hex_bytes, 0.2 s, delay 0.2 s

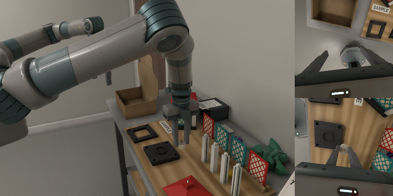R 103 560 828, 0 100 1, 95 -1 33, 35. L -247 395 1152, 0 100 0, 64 0 -77, 128. Base. Camera 633, -2 40 91, 100 5 0

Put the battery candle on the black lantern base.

86B71E84C800800800CAF800800800800800800000800800800
